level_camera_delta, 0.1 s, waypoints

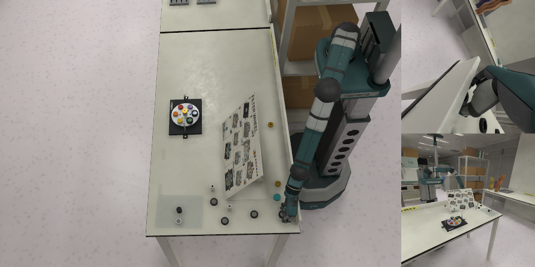R 273 1650 574, -33 94 0, 0 0 -100, 28, tips 15 17 124, 15 76 125, 6 44 74. Base. Camera 2565, -5 85 52, 100 6 0

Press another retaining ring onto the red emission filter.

R500503500500500500493t501505500i500495500m500500500 B500500500
